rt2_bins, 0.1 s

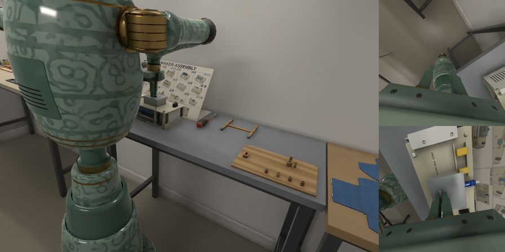R 385 12 1001, 0 0 -100, 100 -7 0, 5. L 254 387 1023, 0 0 -100, 61 -79 0, 38. Base. Camera -461 -666 1332, 80 43 -42, 50 -86 7

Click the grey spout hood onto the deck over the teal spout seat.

0 128 128 125 128 128 128 255 128 128 128 128 128 128 167 128 128 128
